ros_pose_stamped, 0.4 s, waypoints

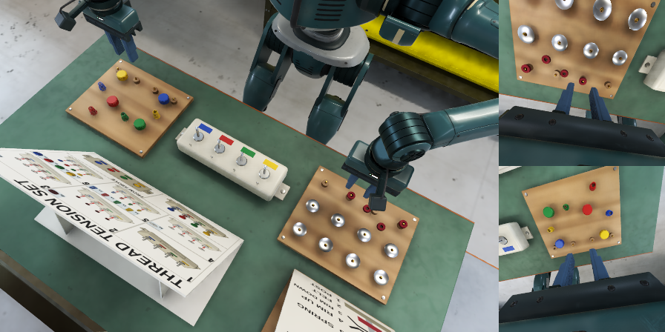R 404 -292 149, 0 0 -100, 1 -100 0, 30. L 383 300 76, -1 0 -100, 1 -100 0, 30. Base. Camera 734 225 706, -38 -21 -90, -53 85 3
right_pose: {position: {x: 0.4039, y: -0.2923, z: 0.1489}, orientation: {x: 1.000, y: 0.004, z: 0.000, w: 0.001}}
right_gripper: {position: 0.0297}
left_pose: {position: {x: 0.3830, y: 0.3003, z: 0.0765}, orientation: {x: -1.000, y: -0.005, z: 0.003, w: 0.000}}
left_gripper: {position: 0.0297}
base: {forward: 0.0000, left: 0.0000, turn_left: 0.000}

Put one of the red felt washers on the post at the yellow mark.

right_pose: {position: {x: 0.4040, y: -0.2921, z: 0.1492}, orientation: {x: 1.000, y: 0.004, z: 0.000, w: 0.001}}
left_pose: {position: {x: 0.3839, y: 0.2991, z: 0.0368}, orientation: {x: -1.000, y: -0.004, z: 0.003, w: 0.000}}
base: {forward: -0.0002, left: -0.0001, turn_left: 0.000}
